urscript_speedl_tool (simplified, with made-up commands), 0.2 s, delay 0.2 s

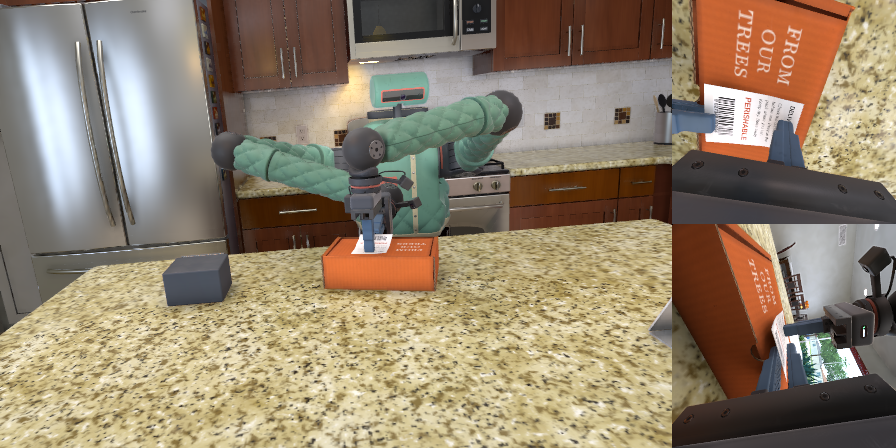R 70 302 1085, -24 17 -96, -4 -98 -17, 10. L 49 305 995, 0 100 0, -24 0 -97, 0. Base. Camera 1307, -2 24 97, 100 8 0

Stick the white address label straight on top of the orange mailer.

right: speedl(in_tool([-0.035, 0.000, -0.059, 0.03, 0.00, 0.00]), a=5)
right: rq_move(220)
left: speedl(in_tool([0.000, 0.000, -0.002, 0.00, 0.00, 0.00]), a=5)
left: rq_move(254)
set_base([0.000, 0.000, 0.00])
